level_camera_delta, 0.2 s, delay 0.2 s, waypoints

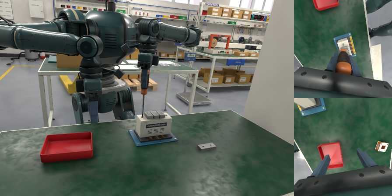R -153 281 578, 2 100 -1, 35 -2 -94, 80. L 9 221 754, 0 100 -1, 17 0 99, 29. Base. Camera 470, 3 35 94, 100 -8 0

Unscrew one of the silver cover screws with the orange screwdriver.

R501500500500500500500 L499502500500389501472 B501500500
